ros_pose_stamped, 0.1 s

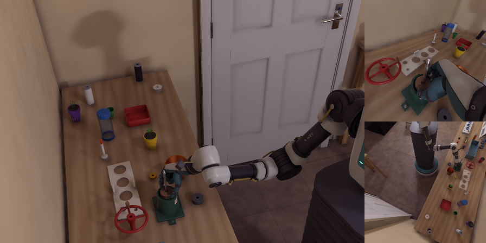R 543 -413 936, 44 13 -89, 28 -96 0, 26, tips 15 18 125, 15 74 125, 6 44 72, -10 40 64, -22 39 58. Base. Camera 861 545 2097, -29 -71 -64, -91 42 -5
pose: {position: {x: 0.5429, y: -0.4135, z: 0.9365}, orientation: {x: -0.961, y: -0.139, z: -0.235, w: 0.035}}
gripper: {position: 0.0260}
thumb: {thumb_x: 0.0151, thumb_y: 0.0179, thumb_z: 0.1245}
index: {index_x: 0.0154, index_y: 0.0742, index_z: 0.1253}
middle: {middle_x: 0.0064, middle_y: 0.0435, middle_z: 0.0725}
ring: {ring_x: -0.0096, ring_y: 0.0404, ring_z: 0.0642}
little: {little_x: -0.0216, little_y: 0.0395, little_z: 0.0577}
base: {forward: 0.0000, left: 0.0000, turn_left: 0.000}

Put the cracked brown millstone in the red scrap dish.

pose: {position: {x: 0.5429, y: -0.4132, z: 0.9367}, orientation: {x: -0.961, y: -0.139, z: -0.235, w: 0.035}}
gripper: {position: 0.0110}
thumb: {thumb_x: 0.0162, thumb_y: 0.0300, thumb_z: 0.1225}
index: {index_x: 0.0165, index_y: 0.0621, index_z: 0.1233}
middle: {middle_x: 0.0064, middle_y: 0.0435, middle_z: 0.0689}
ring: {ring_x: -0.0095, ring_y: 0.0404, ring_z: 0.0607}
little: {little_x: -0.0205, little_y: 0.0404, little_z: 0.0551}
base: {forward: 0.0000, left: 0.0002, turn_left: 0.000}
